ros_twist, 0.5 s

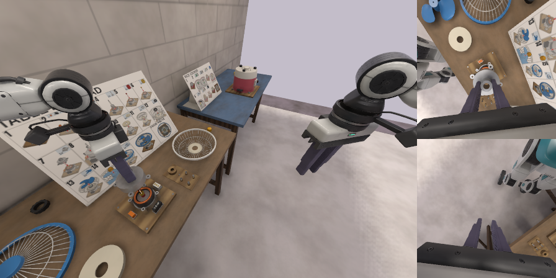R 380 -300 229, 0 0 -100, -17 98 0, 28. L 399 232 203, 0 0 -100, 77 63 0, 31. Base. Camera 153 -3 568, 73 -3 -68, -4 -100 0

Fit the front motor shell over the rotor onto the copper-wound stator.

right_twist: {linear: {x: 0.000, y: 0.000, z: 0.000}, angular: {x: 0.00, y: 0.00, z: 0.00}}
right_gripper: {position: 0.028}
left_twist: {linear: {x: 0.000, y: 0.000, z: -0.061}, angular: {x: 0.00, y: 0.00, z: 0.00}}
left_gripper: {position: 0.000}
cmd_vel: {linear: {x: 0.000, y: 0.000}, angular: {z: 0.000}}
